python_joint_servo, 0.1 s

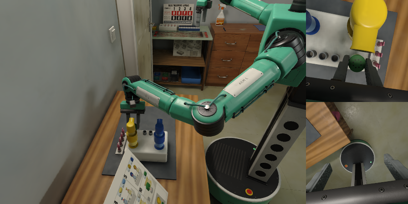R joints 104 29 -75 106 -72 107 -99, 495 -80 475, 0 0 -100, 0 -100 0, 110. L joints 52 59 -55 81 56 -101 130, 584 564 141, -14 31 -94, 91 41 0, 33. Torso joints 725. Base. Camera 197 1049 764, 39 -68 -62, -88 -48 -2
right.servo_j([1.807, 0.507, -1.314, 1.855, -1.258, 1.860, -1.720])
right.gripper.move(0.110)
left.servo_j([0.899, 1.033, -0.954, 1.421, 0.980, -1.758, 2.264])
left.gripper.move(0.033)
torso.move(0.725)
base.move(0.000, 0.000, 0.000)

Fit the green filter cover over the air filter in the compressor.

left.servo_j([0.893, 1.031, -0.955, 1.419, 0.978, -1.751, 2.266])
left.gripper.move(0.026)
